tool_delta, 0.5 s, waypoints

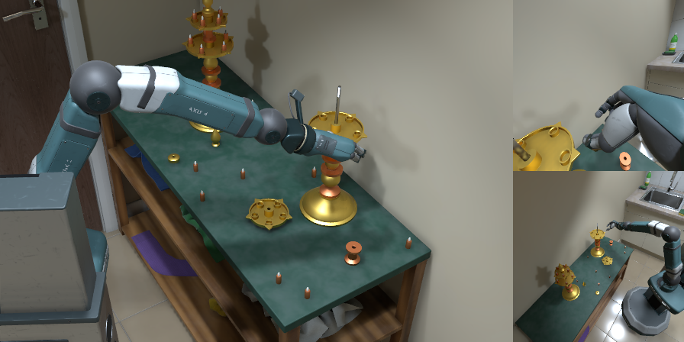R 211 969 1218, 40 66 63, 85 -1 -53, 24, tips 15 20 124, 16 74 125, 7 44 74. Base. Camera 1253, 0 65 76, 100 0 0

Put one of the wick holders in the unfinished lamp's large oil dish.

R403615619507466491500t500500500m500500500 B500500500
